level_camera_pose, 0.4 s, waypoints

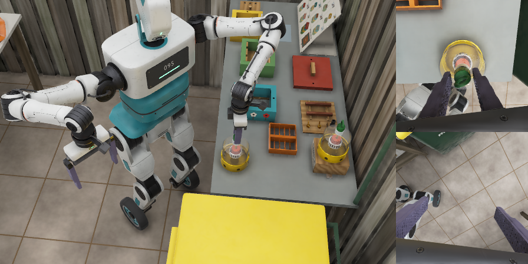R -329 1159 777, 0 100 0, -73 0 -68, 128. L 150 1381 1094, 0 100 1, 2 1 -100, 41. Base. Camera 1549, 0 78 63, 100 1 0
R418790444500600500427500432128 L537845524500600501502501400041 B500500500

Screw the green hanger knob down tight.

L537845524500600501502501400022
